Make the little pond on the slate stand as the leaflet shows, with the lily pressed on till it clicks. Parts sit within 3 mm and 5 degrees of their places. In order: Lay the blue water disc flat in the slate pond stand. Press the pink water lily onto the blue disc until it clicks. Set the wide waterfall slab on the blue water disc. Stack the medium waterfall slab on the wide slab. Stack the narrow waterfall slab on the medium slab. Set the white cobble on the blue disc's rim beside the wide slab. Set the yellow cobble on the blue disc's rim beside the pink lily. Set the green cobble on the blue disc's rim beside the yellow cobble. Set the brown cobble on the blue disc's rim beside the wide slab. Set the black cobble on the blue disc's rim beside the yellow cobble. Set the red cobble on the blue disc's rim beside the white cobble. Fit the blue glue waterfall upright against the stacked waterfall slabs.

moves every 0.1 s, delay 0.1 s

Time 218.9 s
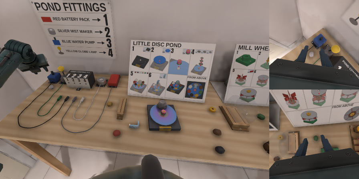C541 R653590330499587548600500503045e637546229 L375586388467578554585500553040e389564287

L500520500
L500530500
L500534500
L500530499
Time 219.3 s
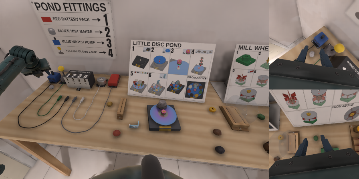C541 R653590330499588548600500503045e637546229 L375594389467578554585500553040e389567285

L500522499
L500511500
hold
L500500500
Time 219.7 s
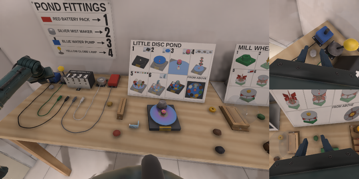C541 R653590330499588548600500503045e637546229 L375604388467578554585500553040e390570284

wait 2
L501511500500504500500
L503521500500507500500
L502524500500505500500
L501519500500503500500
